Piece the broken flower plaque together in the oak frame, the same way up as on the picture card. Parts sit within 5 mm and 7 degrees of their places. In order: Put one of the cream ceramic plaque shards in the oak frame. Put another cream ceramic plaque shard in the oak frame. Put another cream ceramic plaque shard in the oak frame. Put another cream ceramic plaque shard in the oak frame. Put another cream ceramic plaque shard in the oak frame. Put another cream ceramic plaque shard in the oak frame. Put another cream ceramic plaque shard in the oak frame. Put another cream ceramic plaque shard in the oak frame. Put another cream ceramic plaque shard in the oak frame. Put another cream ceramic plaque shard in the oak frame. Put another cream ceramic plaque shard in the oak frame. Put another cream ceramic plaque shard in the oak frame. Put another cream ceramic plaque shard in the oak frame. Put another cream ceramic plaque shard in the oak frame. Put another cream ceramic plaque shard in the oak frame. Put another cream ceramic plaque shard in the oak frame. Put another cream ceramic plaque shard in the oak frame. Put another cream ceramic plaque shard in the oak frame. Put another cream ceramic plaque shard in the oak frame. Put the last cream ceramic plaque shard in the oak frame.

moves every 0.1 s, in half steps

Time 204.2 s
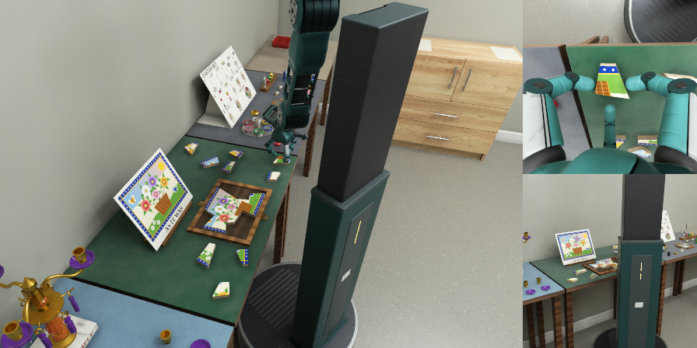C538 R525728575500600500427500432050t500467638i529517638m471517638e526639507

R500500500
R500502500
R500510500
R499516502
R499522502
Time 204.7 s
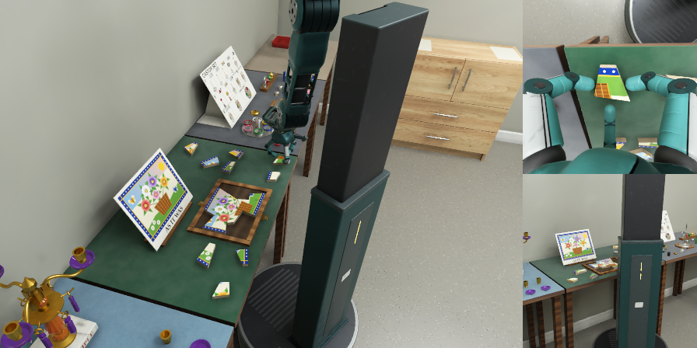C538 R525730575500600500427500432050t500467638i529517638m471517638e526638508

R500522500
R500516500
R500508500
R500504500
hold
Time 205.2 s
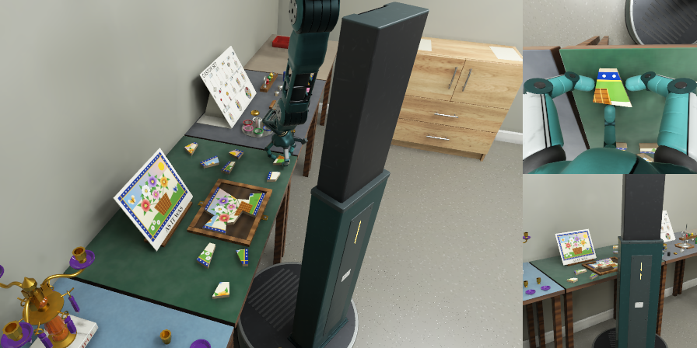C538 R525733575500600500427500432050t500467638i529517638m471517638e525638510

R500500500
Rt500503498i497498498m502499498
Rt500505498i495497498m504498498
Rt500504499
Rm503498500
hold
Rt500498501i498499499m502499499
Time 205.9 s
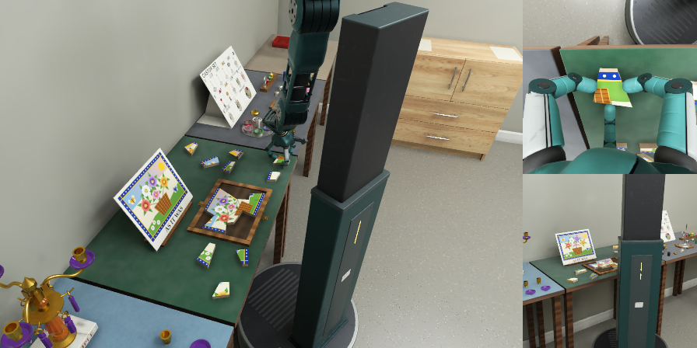C538 R525733575500600500427500432042t500471637i525514636m475515637e525637510

Rt500500499i495497498m504498498
hold
Rt500503498i494497498m506497498
Rt500504498i494496498m506496498
Ri493496497m507496497
Rt500505498i492495497m508495497
Ri491495496m509495496
R500498500t500506497
R500480500i490494495m510494495
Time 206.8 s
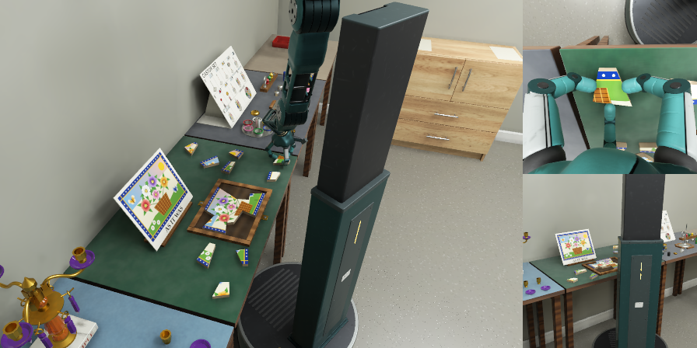C538 R525733575500600500427500432041t500470637i524514636m476514637e525638510

R499462497t500507496i489494494m511494494
R494456486t500506497i490494495m509494495
R487464464
R472474432t500507497i489494494m511494494
R460484401t500508496i488493493m512493493
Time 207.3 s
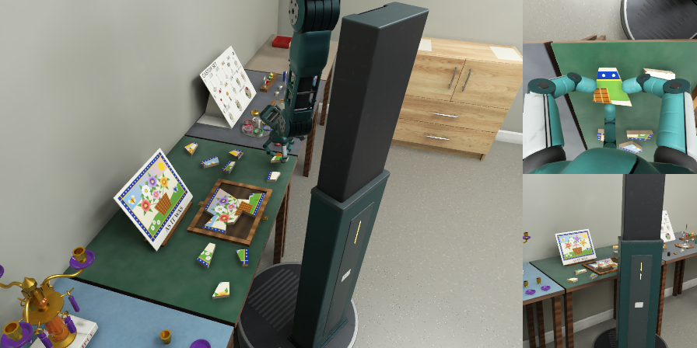C538 R521724565500600500427500432041t500470637i524514637m476514637e527640498

R452490382i487492492m513492492
R450492376
R450494376499498502500
R450496376
R448500377
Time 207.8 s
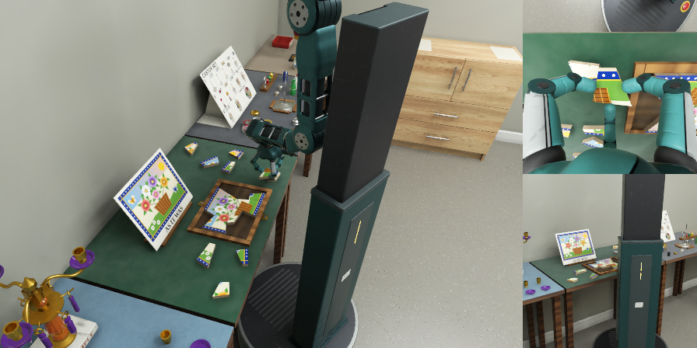C538 R510722537500600501427501431041t500470637i524514637m476514637e538640479

R448502377
R449504375
R449506375497498501500
R449510375
R449512378
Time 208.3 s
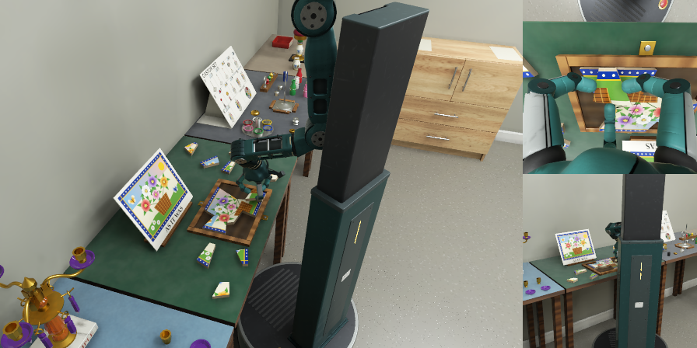C538 R496723503500600501428501431041t500470637i524514637m476514637e545640485

R454512387
R460512401
R469510428
R479508453
R488506478
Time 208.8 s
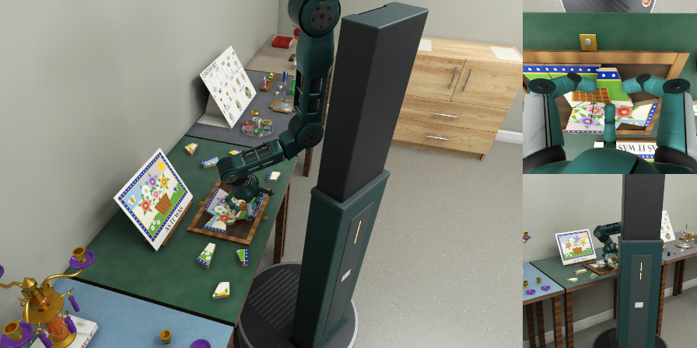C538 R488726484500600501428500431041t500470637i524514637m476514637e534641487

R497502492t500505498i490494494m510494494
hold
hold
R497504501498500499500m509495495
R497510501496500498500
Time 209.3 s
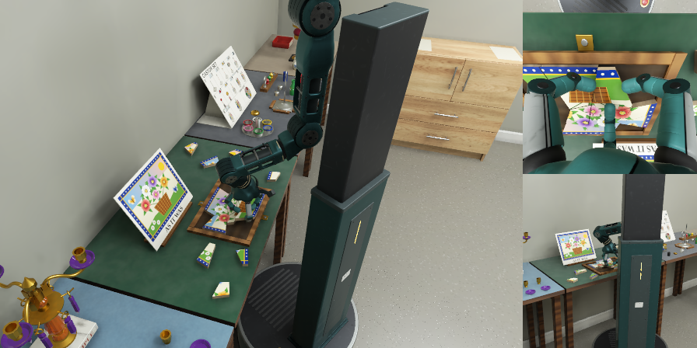C538 R488726483500600499428500431040t500469638i524514636m477513636e533641487

R497514501
R500514500
R499510502
R498508504t500507496i489493493m509494494
R498506504t500508496i488492493m510493494
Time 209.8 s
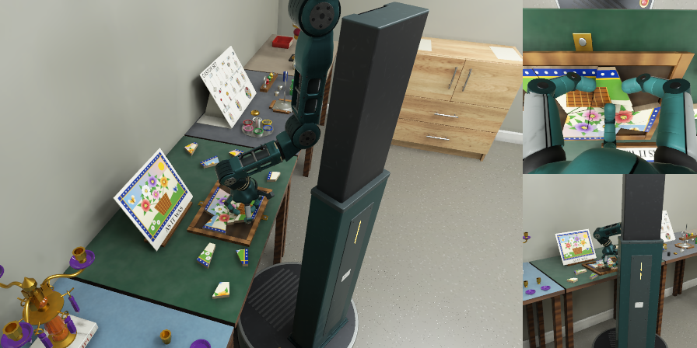C538 R488729484501600498428499431040t500469638i524514636m477513636e532641487

R499506502t500509495i487491492m511493493
R499504502i487491492m511493493
Rt500507496i490493494m509494495
Rt500502499i496498498m503498498
R500500500t500499500i501500500m499500500
Rt500498500i501501500m499501500
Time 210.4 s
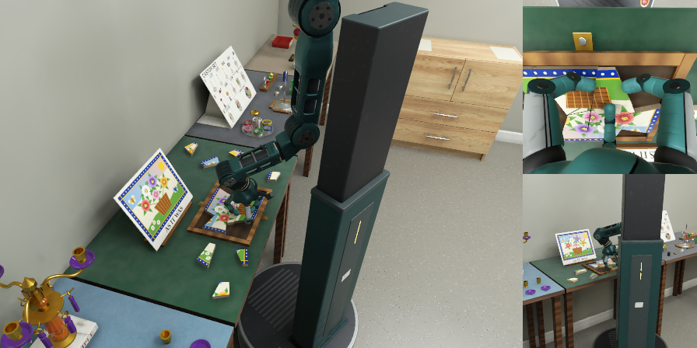C538 R488730484501600498428499431041t500469637i524514637m477514636e531641487

Rt500497500i502501500m498501500
Rt500499500i503502500m497502500
hold
Rt500501499
Rt500501499
Rt500500499i501501500m498501500
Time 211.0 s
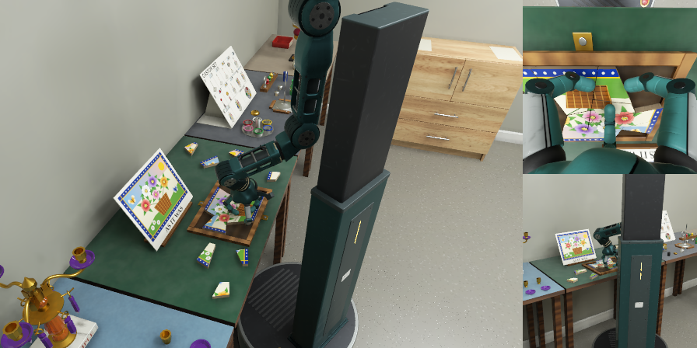C538 R488730484501600498428499431046t500468637i527516637m473515636e531641487

R500496500
R499490497t500499501i501501501m498501501
R493482487499504502500
R482478473496510503500
R463470445492518503500
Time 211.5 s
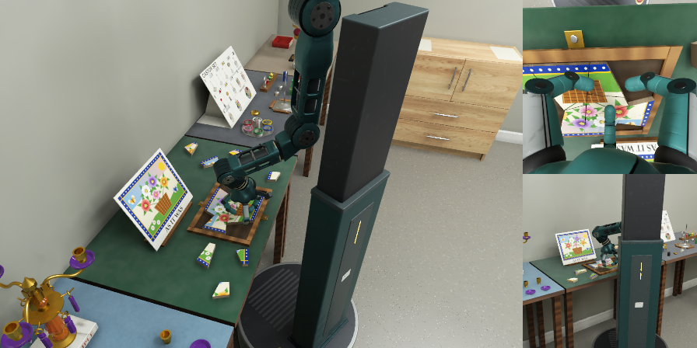C538 R486727481499600498426498433049t500467637i528516637m471517637e531641487

R444464420488528505500
R432464403485534504500
R431468398483536503500
R430474395482536500500
R429480397484536496500
